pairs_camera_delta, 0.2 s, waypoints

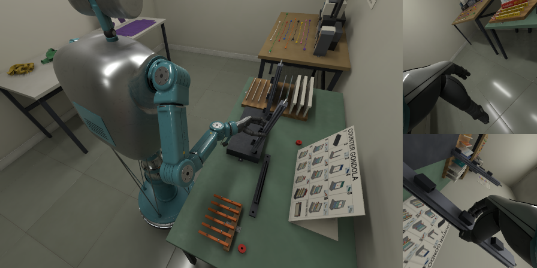R 289 -17 838, 91 36 -18, 40 -78 47, 33, tips 15 23 124, 24 71 125, 7 71 125. L -322 -337 1196, 5 67 74, -56 63 -54, 96, tips 15 12 123, 23 -106 124, 6 -106 125. Base. Camera 1600, -5 -67 -74

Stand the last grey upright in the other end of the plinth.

R: position x=+0 y=+2 z=+2 rotation rx=+1.1 ry=+0.9 rz=-0.9 grip=-15 thumb thumb_x=+1 thumb_y=+27 thumb_z=-8 index index_x=-2 index_y=-12 index_z=-3 middle middle_x=-1 middle_y=-14 middle_z=-4 | L: position x=+0 y=+0 z=+0 | base forward=+0 left=+0 turn_left=+0.0
